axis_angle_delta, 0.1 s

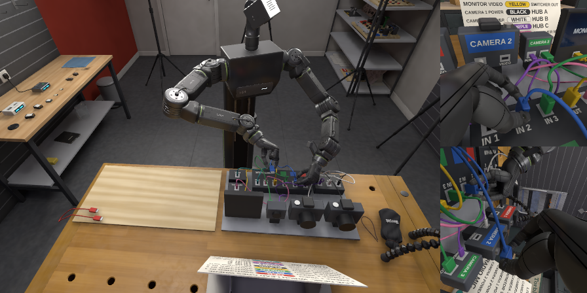R 550 -81 200, 76 -16 -62, 25 97 5, 7, tips 13 25 105, 13 52 105, 6 37 53, -9 36 47, -18 35 42. L 565 47 77, -22 -64 -73, -94 33 -1, 7, tips 16 -24 105, 20 -51 105, 6 -38 53, -9 -36 47, -18 -35 43. Base. Camera 1144 -426 925, -72 16 -68, 25 97 -4

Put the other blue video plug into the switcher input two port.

right position: 0.1 0.0 0.0; gripper: 0.0; thumb: 0.2 1.9 -0.6; index: 0.3 -1.8 -0.7; middle: 0.0 0.0 0.0; ring: 0.0 -0.1 0.0; little: 0.0 0.0 0.0
left position: 0.1 0.1 -0.5; rotation: -0.61 0.69 0.38 3.9; gripper: 0.0; thumb: 0.0 -2.5 -0.9; index: -0.2 2.1 -0.9; middle: 0.0 0.0 0.0; ring: 0.0 0.0 0.0; little: 0.0 0.0 0.0
base: 0.0 0.0 0.0
